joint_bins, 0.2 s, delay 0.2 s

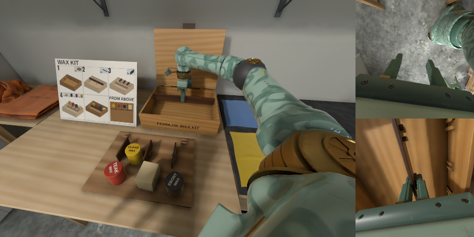R joints 112 59 -99 60 129 -108 1, 589 -513 74, -1 0 -100, 57 -82 -1, 11. L joints 156 58 -110 128 163 -115 35, 378 240 238, -1 0 -100, -94 -34 1, 54. Torso joints 194. Base. Head -46 40. Camera 192 -61 436, 53 -55 -64, -72 -70 0

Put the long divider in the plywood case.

128 128 128 129 128 129 128 1 128 128 128 128 128 128 128 126 128 128 128 128 128 128
